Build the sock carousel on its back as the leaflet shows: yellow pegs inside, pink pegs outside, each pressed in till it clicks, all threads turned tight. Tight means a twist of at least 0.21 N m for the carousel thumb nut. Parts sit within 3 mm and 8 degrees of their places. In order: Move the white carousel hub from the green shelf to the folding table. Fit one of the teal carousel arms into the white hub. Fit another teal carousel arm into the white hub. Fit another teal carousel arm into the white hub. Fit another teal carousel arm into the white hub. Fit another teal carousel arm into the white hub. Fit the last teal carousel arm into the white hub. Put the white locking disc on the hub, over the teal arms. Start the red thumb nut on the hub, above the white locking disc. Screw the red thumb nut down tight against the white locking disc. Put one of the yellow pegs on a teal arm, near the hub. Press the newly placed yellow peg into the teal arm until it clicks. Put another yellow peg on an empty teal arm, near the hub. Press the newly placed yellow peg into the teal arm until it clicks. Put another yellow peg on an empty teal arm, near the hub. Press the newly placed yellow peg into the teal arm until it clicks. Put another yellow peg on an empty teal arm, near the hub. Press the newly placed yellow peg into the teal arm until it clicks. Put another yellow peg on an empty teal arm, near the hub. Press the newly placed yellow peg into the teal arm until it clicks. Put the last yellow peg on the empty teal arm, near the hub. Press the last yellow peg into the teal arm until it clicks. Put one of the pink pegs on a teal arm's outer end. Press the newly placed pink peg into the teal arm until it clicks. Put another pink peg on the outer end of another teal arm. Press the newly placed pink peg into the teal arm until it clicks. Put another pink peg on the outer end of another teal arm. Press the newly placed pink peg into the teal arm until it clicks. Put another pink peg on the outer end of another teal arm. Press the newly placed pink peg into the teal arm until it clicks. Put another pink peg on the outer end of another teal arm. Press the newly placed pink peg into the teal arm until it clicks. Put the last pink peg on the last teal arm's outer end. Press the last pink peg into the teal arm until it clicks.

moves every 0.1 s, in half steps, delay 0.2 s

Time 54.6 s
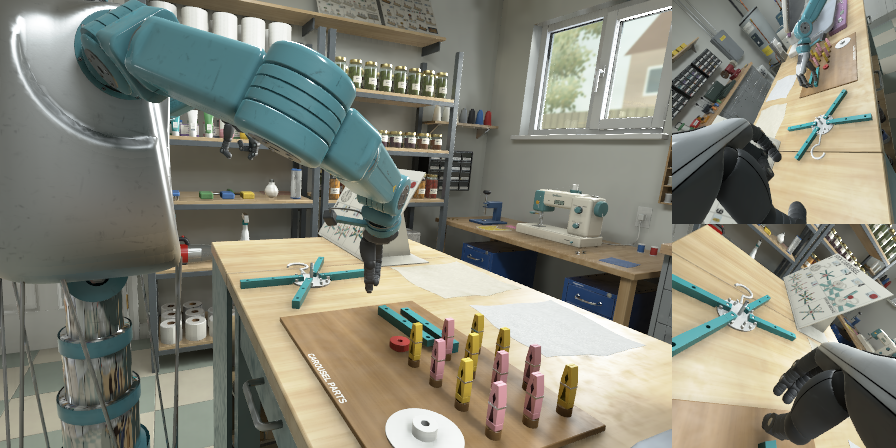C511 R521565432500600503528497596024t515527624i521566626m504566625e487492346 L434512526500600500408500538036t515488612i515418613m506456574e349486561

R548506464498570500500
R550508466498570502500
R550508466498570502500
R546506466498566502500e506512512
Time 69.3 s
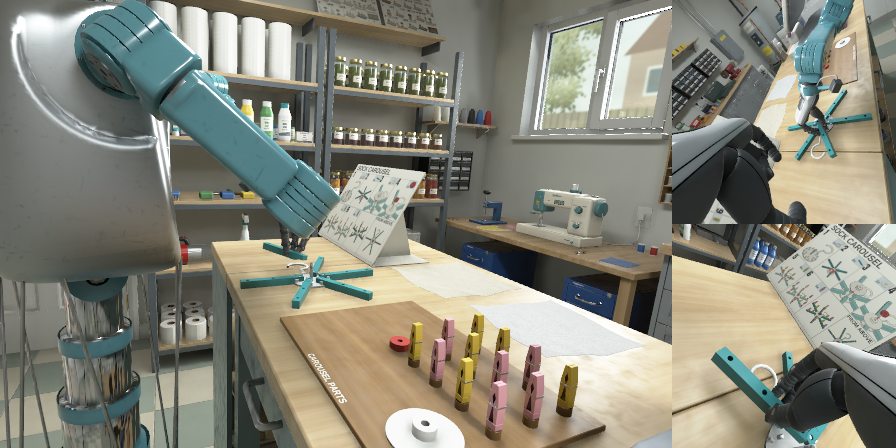C511 R474566488491600499559506581011t515535626i521562627m503560628e486523398 L434512526500600500408500538036t515488612i515418613m506456574e349486561

hold
hold
R500500500
R500502500500498502500
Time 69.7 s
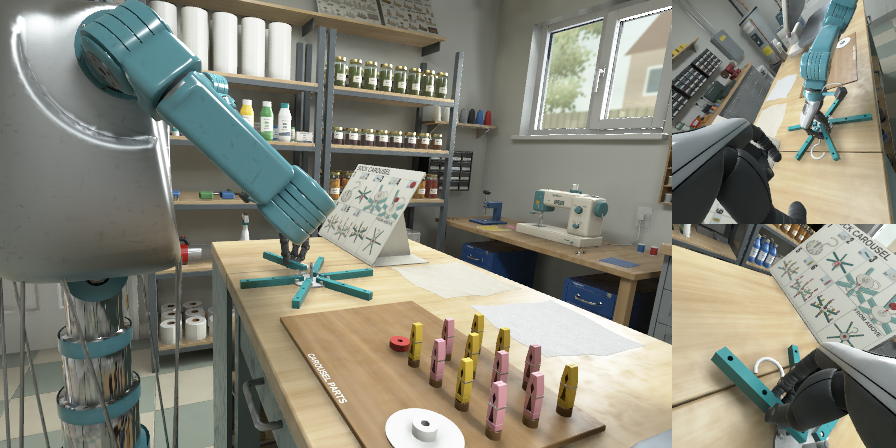C511 R474570488491600499559506581011t515535626i521562627m503560628e485524397 L434512526500600500408500538036t515488612i515418613m506456574e349486561

R500506500502496502500
R502508500506494502500
R500512498
R500512498
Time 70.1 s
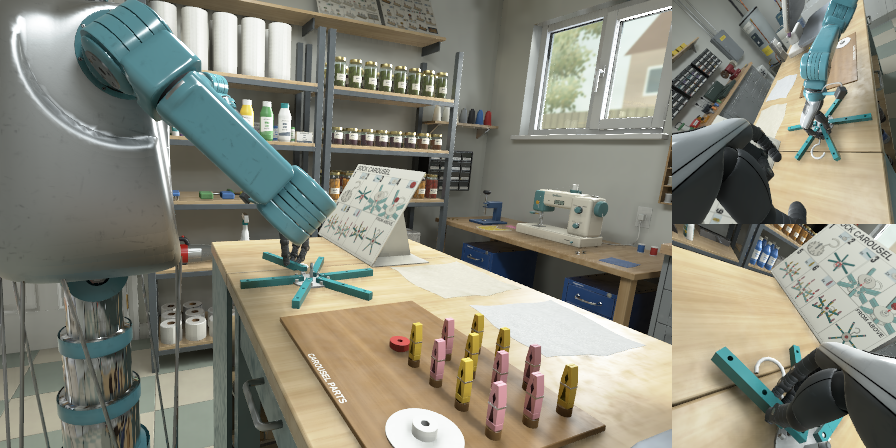C511 R474571488490599501556505582011t515535626i521562627m503560628e485524396 L434512526500600500408500538036t515488612i515418613m506456574e349486561

R500510502500500498500
R500506504502500494500
R496508500504500490500
R494508498506500486500
